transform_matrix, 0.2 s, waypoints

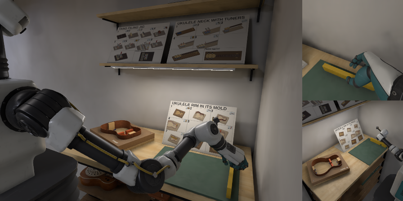R 541 -620 974, 42 1 -91, 1 -100 0, 34, tips 15 22 124, 24 70 126, 6 71 125, -10 40 66, -22 39 59. Base. Camera -253 -627 1414, 87 45 -21, 46 -89 0
matrix: 0.906 0.012 0.423 0.541 0.009 -1.000 0.009 -0.620 0.424 -0.004 -0.906 0.974; gripper: 0.034; thumb: 0.015 0.022 0.124; index: 0.024 0.070 0.126; middle: 0.006 0.071 0.125; ring: -0.010 0.040 0.066; little: -0.022 0.039 0.059
base: 0.000 0.000 0.000

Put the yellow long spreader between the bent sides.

matrix: 0.904 0.004 0.427 0.541 0.004 -1.000 0.000 -0.617 0.427 0.002 -0.904 0.938; gripper: 0.026; thumb: 0.015 0.026 0.124; index: 0.024 0.064 0.126; middle: 0.006 0.066 0.125; little: -0.021 0.039 0.060
